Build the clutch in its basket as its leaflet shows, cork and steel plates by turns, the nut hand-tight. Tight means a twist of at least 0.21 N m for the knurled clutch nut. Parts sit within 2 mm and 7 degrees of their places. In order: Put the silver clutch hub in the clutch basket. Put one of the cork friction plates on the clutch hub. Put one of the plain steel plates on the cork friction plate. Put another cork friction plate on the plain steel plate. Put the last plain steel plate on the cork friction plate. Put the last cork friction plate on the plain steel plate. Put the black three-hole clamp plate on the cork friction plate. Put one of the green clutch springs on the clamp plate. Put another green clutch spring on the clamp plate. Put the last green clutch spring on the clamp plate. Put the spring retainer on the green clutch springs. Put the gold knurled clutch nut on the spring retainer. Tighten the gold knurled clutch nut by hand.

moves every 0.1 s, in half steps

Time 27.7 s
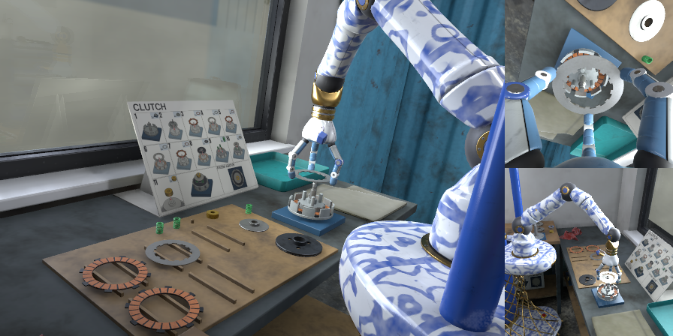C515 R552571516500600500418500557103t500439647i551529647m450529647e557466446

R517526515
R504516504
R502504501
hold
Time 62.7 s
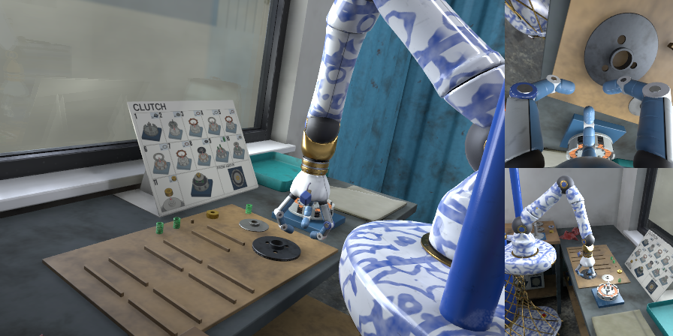C515 R545594471500600500428500570045t500469633i526515633m474515633e550459432

R486500493500498500500
R469500482500496500500
R452498471500492500500
R443498467500488500500
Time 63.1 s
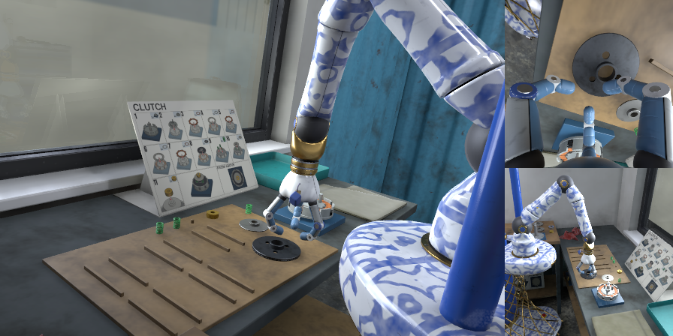C515 R537594466500600500425500566045t500469633i526515633m474515633e547459429

R452498471500490500500
R466500478499494502500
R483500489499496502500
hold
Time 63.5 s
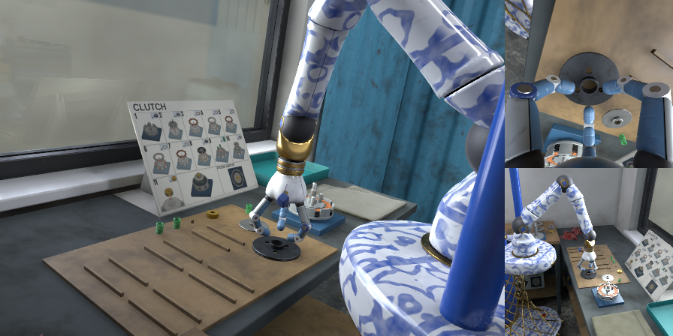C515 R531594463500600500422500563045t500469633i526515633m474515633e543460425

hold
hold
R499510502t500503500i496497500m504497500
R499520502
R499526502498500499500t500503500i495497500m505497500
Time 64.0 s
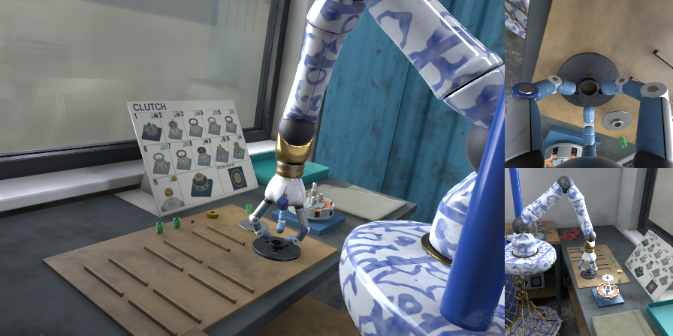C515 R530596463500600500422500562040t500471632i524514633m476513633e543461426

R500528500t500505500i495497500m505498500
R500524500t500505500i495498500m505498500
R500516500t500504500i495497500m505497500
Rt500499500i499500499m501499499
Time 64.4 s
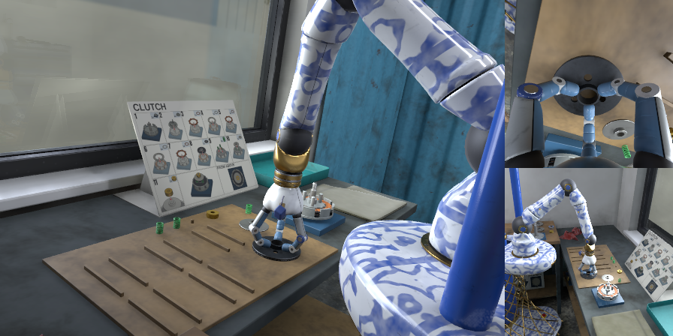C515 R530601463500600499422501563031t500476633i520511633m480512633e541465429

Rt500502498i494496496m506496496
Rt500507496i489493493m511493493
Rt500510495i486492491m514492491
hold
hold
